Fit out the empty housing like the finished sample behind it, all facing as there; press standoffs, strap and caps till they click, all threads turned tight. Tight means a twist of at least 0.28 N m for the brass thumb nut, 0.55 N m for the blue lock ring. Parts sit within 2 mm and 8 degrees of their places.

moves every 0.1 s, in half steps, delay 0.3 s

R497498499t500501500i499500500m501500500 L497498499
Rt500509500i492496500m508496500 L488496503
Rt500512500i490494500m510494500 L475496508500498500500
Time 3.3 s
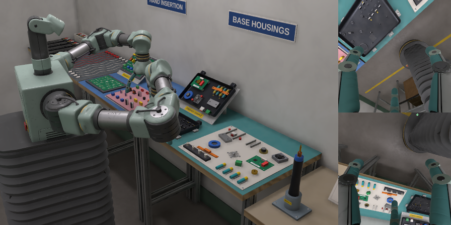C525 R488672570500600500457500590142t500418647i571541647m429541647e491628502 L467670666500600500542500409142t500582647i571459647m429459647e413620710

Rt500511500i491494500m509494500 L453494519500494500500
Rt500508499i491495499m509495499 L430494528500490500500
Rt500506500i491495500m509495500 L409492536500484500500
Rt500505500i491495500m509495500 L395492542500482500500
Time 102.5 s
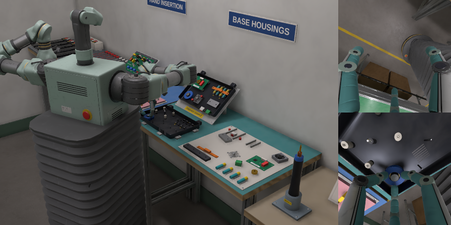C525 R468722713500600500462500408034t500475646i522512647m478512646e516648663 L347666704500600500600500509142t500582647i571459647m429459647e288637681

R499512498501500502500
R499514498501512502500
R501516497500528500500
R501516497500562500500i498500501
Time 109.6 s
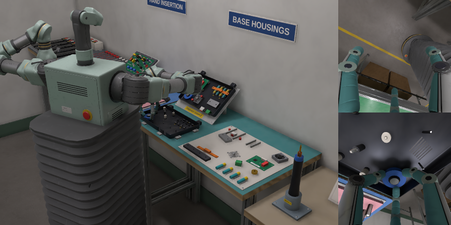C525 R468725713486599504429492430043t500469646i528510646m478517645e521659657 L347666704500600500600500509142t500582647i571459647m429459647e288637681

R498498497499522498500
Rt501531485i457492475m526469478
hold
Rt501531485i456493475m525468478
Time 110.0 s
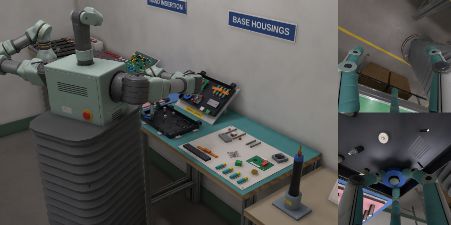C525 R468725713486599504424492435043t500469646i528511646m478517645e522659656 L347666704500600500600500509142t500582647i571459647m429459647e288637681

hold
R498498497501508497500t501531485m525467478
R498498497501516497500
R498498497499524498500t501531485i456494475m525466477
R498498497499522498500
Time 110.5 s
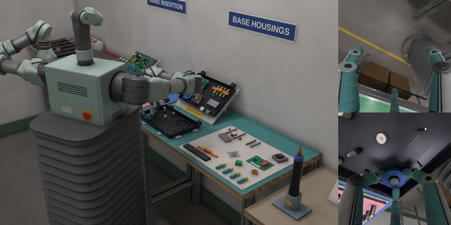C525 R468725713486599505423492436043t500469646i527511646m478517645e522659656 L347666704500600500600500509142t500582647i571459647m429459647e288637681

hold
Rt501531484i456495474m524465476
hold
Rt501531485i455496475m524464476
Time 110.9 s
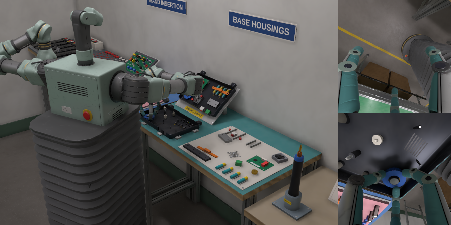C525 R468725713487599506419493442043t500469646i527511646m478517645e522660656 L347666704500600500600500509142t500582647i571459647m429459647e288637681

Rt501524489i463494481m522471482
Rt500509497i488497496m508492496
Rt500499500i501500500m499500500
Rt500498500i501502500m498501500
Rt500497500i501503500m496502500
Rt500497500i502503500m495502501
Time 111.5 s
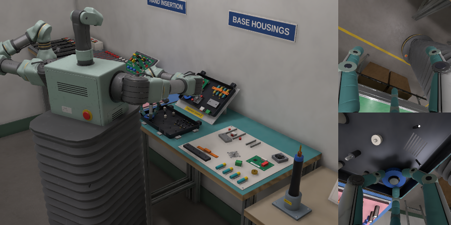C525 R468725713487599506418493443045t500468646i529510646m478517645e522660656 L347666704500600500600500509142t500582647i571459647m429459647e288637681

Rm495502501
Rt500499500i501502500
Ri501502500m497501500
R501492497i501503500m497500500
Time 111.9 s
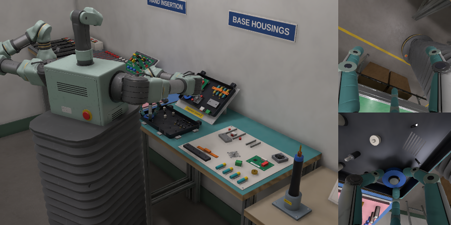C525 R468725713488599506417493445052t500464646i532513646m474519646e521660656 L347666704500600500600500509142t500582647i571459647m429459647e288637681

R501486497i500504500m496499500
R501478497m497499501
R501478497t500499501i500502501
R501484497i500501501
Rt500499500
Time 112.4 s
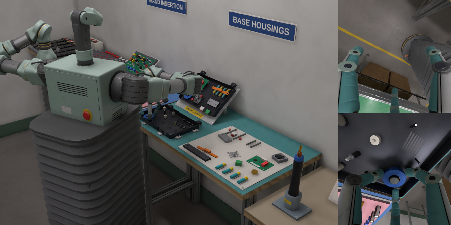C525 R468723713488599506417493445056t500464646i532517646m469519646e522659656 L347666704500600500600500509142t500582647i571459647m429459647e288637681

Ri500501500
hold
hold
R502482496t500504500i496498500m503497500
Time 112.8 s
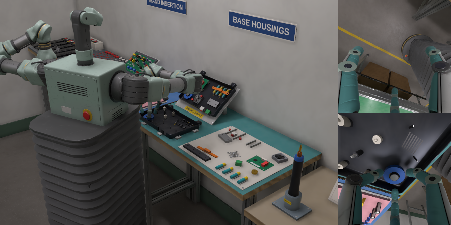C525 R468722713488599506417493445058t500463646i532518647m468519647e522658656 L347666704500600500600500509142t500582647i571459647m429459647e288637681

R508466490t500512500i489494500m510493500
R525452476m510494500
R548454455t500503500i498499500m502499500
R572466433499498498500t500509497i488493495m512493495
R587482420t500503500i496498500m503498500
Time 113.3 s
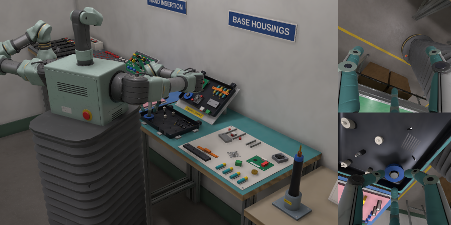C525 R469717711488599506417493445040t500472647i525514647m475514647e524655655 L347666704500600500600500509142t500582647i571459647m429459647e288637681

R595494413499498498500t500508498i489494496m511494496
R596496412499498498500t500517492i479488488m521488488
R596498412498498497500t500501500i498499500m502499500
R596498412498498497500t500494504i509505505m491505505
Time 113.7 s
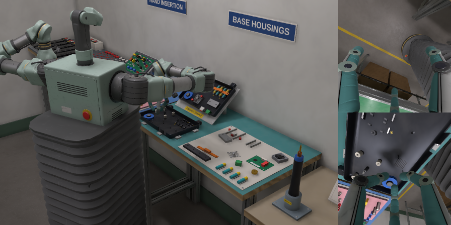C525 R484713698489599506417494444026t500478645i517510645m482510645e538651641 L347666704500600500600500509142t500582647i571459647m429459647e288637681

R596498412498498497500m487508507
R596498412498498497500t500495502
R596498412498498497500
R596498412498498497500
